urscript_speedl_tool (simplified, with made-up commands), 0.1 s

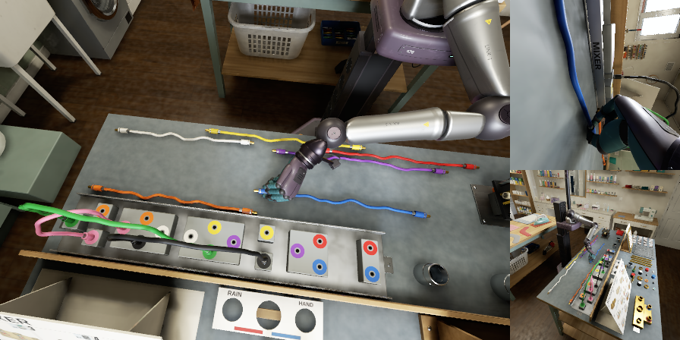R 37 632 222, -75 67 5, -12 -6 -99, 2, tips 15 35 124, 17 60 126, 7 44 66, -10 40 58, -21 40 53. Base. Camera 1506, 1 91 42, 100 -1 0

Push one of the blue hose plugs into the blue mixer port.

speedl(in_tool([-0.021, 0.002, -0.019, -0.05, 0.02, 0.06]), a=5)
rq_move(255)
set_thumb([0.009, 0.015, -0.002])
set_index([0.002, -0.019, -0.008])
set_middle([0.000, 0.000, 0.000])
set_ring([-0.009, 0.007, -0.004])
set_little([0.000, 0.000, 0.000])
set_base([0.000, 0.000, 0.00])
